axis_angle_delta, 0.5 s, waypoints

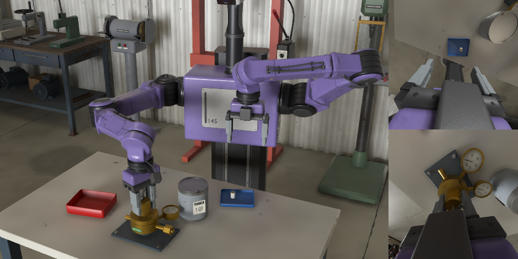R 583 -155 902, 0 1 -100, -84 54 0, 39. L 347 94 1030, 0 0 -100, 0 -100 0, 94. Base. Camera 1607 274 1607, -89 -24 -39, -26 97 -2

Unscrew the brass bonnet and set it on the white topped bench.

right position: -0.1 -0.1 -0.1; rotation: -0.03 0.01 1.00 16.0; gripper: 3.0
left position: -0.1 0.0 0.0
base: 0.0 0.0 0.0
